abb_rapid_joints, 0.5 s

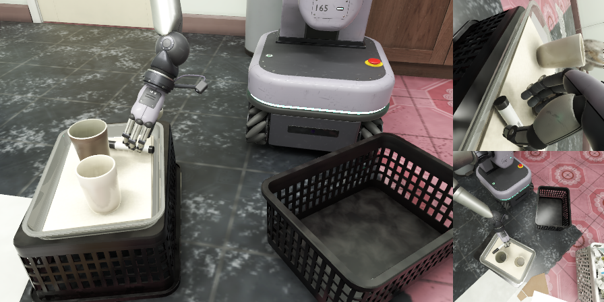R joints 133 54 7 105 39 33 -104, 504 -372 207, -1 -34 -94, 100 -2 0, 38, tips 13 14 104, 18 65 105, 3 65 105, -10 65 102. Torso joints 120. Camera 1085 -74 636, -79 -16 -59, -20 98 0
MoveAbsJ [133.2,54.3,7.3,105.4,39.4,33.3,-103.9], vmax, fine, tool0;
g_MoveTo 38.5;
Set_thumb [12.8,13.9,104.3];
Set_index [17.7,64.9,105.3];
Set_middle [3.4,65.0,105.1];
Set_ring [-10.4,65.2,102.4];
Set_torso [120.2];

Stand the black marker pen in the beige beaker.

MoveAbsJ [130.1,54.9,8.7,104.2,37.2,33.5,-101.9], vmax, fine, tool0;
g_MoveTo 38.8;
Set_thumb [12.9,13.7,104.3];
Set_index [17.6,65.1,105.3];
Set_middle [3.4,65.2,105.1];
Set_ring [-10.5,65.9,102.3];
